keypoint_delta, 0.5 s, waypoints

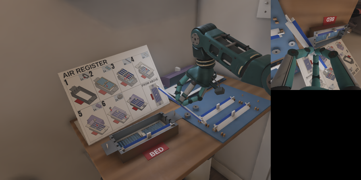R 124 399 589, -56 83 0, -83 -56 4, 8, tips 0 -16 152, 4 3 151, -13 8 151. Base. Camera 525, -6 49 87, 99 12 0

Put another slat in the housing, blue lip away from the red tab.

R439503442477479556504486579t500515492i489493493m518489489 B500500500
